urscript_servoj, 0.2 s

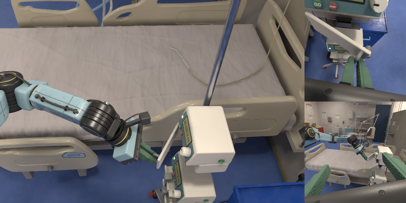R joints 52 27 -16 94 -58 84 -58, 443 -108 1426, -18 98 -7, 95 19 25, 110. L joints 11 69 -10 122 56 -66 -153, 460 372 1182, 63 -11 -77, -16 -99 1, 8. Torso joints 502. Camera 406 -25 1928, 8 62 -78, 100 -8 4
servoj([0.9011, 0.4761, -0.2757, 1.6389, -1.0109, 1.4651, -1.0129]) # right
rq_move(0) # right
servoj([0.1847, 1.2041, -0.1735, 2.1368, 0.9799, -1.1456, -2.6675]) # left
rq_move(237) # left
set_torso([0.502])

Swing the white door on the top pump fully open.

servoj([0.9030, 0.4753, -0.2768, 1.6356, -1.0117, 1.4658, -1.0138]) # right
servoj([-0.0196, 1.3228, -0.0231, 2.1412, 1.0783, -1.0266, -2.7231]) # left
rq_move(244) # left
